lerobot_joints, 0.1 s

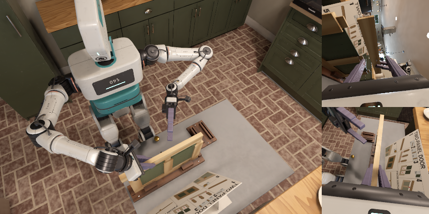R joints 108 21 -97 63 -50 76 -51, 563 -11 318, -2 54 -84, 100 3 0, 19. L joints 60 74 -81 144 -28 -40 8, 483 128 316, 86 -51 0, -1 0 100, 78. Torso joints 336. Base. Camera 848 -90 1171, -50 24 -83, 46 89 -2
{"right_j1.pos": 108.3, "right_j2.pos": 21.0, "right_j3.pos": -96.8, "right_j4.pos": 62.9, "right_j5.pos": -49.7, "right_j6.pos": 76.5, "right_j7.pos": -51.3, "right_grip.pos": 15, "left_j1.pos": 60.1, "left_j2.pos": 74.0, "left_j3.pos": -81.4, "left_j4.pos": 143.8, "left_j5.pos": -27.8, "left_j6.pos": -39.8, "left_j7.pos": 8.2, "left_grip.pos": 61, "t1.pos": 336.1, "forward.pos": 0.0, "left.pos": 0.0, "turn_left.pos": 0.0}

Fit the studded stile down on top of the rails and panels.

{"right_j1.pos": 106.5, "right_j2.pos": 19.6, "right_j3.pos": -97.0, "right_j4.pos": 64.4, "right_j5.pos": -50.8, "right_j6.pos": 73.0, "right_j7.pos": -49.8, "right_grip.pos": 0, "left_j1.pos": 54.0, "left_j2.pos": 86.0, "left_j3.pos": -78.7, "left_j4.pos": 143.0, "left_j5.pos": -43.6, "left_j6.pos": -30.8, "left_j7.pos": 24.9, "left_grip.pos": 61, "t1.pos": 336.2, "forward.pos": -0.2, "left.pos": -0.1, "turn_left.pos": 0.0}
